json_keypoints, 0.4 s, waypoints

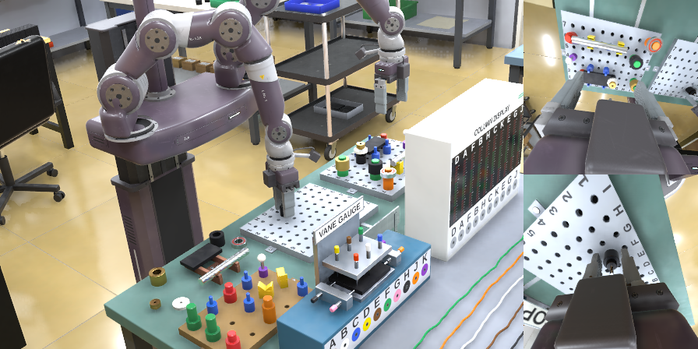R 319 51 40, 0 -1 -100, -92 39 0, 38. L 403 424 215, 0 0 -100, 0 -100 0, 94. Base. Camera 1320 -1019 892, -63 63 -46, 74 67 -10
{"right": {"points": [319.5, 52.2, 160.3, 345.6, 39.8, 40.3, 292.6, 62.0, 40.3]}, "left": {"points": [403.7, 423.9, 335.3, 403.5, 366.7, 215.4, 403.5, 480.7, 215.2]}, "base": [0.0, 0.0, 0.000]}

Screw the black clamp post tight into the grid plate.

{"right": {"points": [318.3, 51.8, 160.6, 344.0, 64.7, 40.6, 294.1, 36.2, 40.7]}, "left": {"points": [403.4, 423.6, 335.5, 403.3, 366.5, 215.5, 403.3, 480.5, 215.4]}, "base": [0.0, 0.1, 0.000]}
